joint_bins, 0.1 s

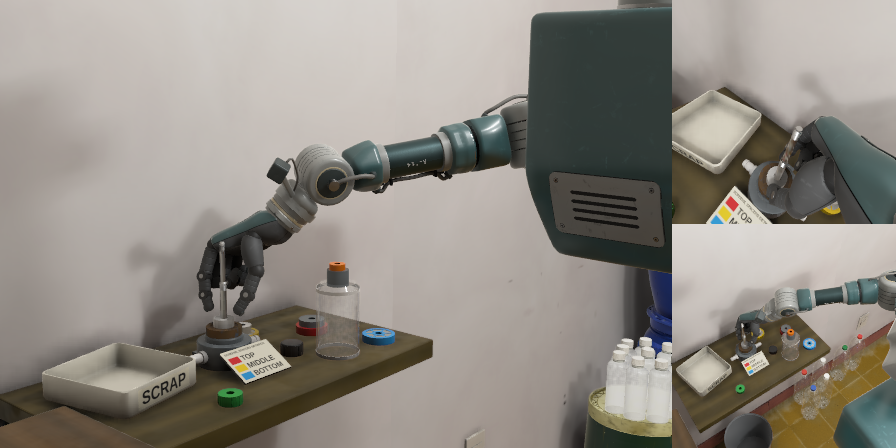R joints 76 27 -92 89 -115 39 -126, 593 90 82, -14 37 -92, 92 39 2, 17, tips 15 24 124, 15 69 125, 6 44 75, -10 40 66, -21 39 60. Torso joints 731. Base. Camera -334 798 412, 70 -69 -19, -70 -71 0

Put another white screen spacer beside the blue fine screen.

127 128 127 126 130 126 124 41 128 130 128 128 126 128 128 128 128 128 128 128 128 128 128 128 128 128 128
